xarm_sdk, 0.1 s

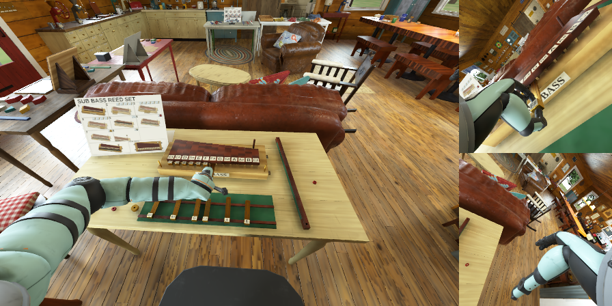R 451 -454 1309, 0 0 -100, 88 -48 0, 81, tips 13 -10 103, 18 89 104, 3 90 105. L 499 114 853, 20 3 -98, -97 -10 -20, 6, tips 15 -27 90, 15 -52 91, 5 -38 53. Base. Camera 104 3 1449, 69 4 -73, 6 -100 0
right.set_servo_cartesian([451.1, -454.0, 1308.5, -180.0, -0.1, 61.3])
right.set_gripper_position(850)
right.move_thumb(12.6, -10.3, 103.3)
right.move_index(17.8, 89.0, 104.3)
right.move_middle(3.4, 89.6, 105.3)
left.set_servo_cartesian([498.9, 114.0, 853.0, -168.3, 0.3, -83.8])
left.set_gripper_position(58)
left.move_thumb(14.6, -26.7, 90.0)
left.move_index(15.4, -52.2, 91.2)
left.move_middle(5.4, -37.5, 53.3)
base.move(0.0, 0.0, 0.0)

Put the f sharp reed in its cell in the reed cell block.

right.set_servo_cartesian([451.1, -453.9, 1308.5, -179.9, -0.1, 61.3])
left.set_servo_cartesian([528.7, 114.2, 853.3, -167.8, 0.3, -83.9])
left.set_gripper_position(0)
left.move_thumb(16.6, -32.7, 88.0)
left.move_index(15.3, -47.2, 89.2)
left.move_middle(5.4, -37.5, 52.3)
base.move(0.0, -0.2, 0.0)
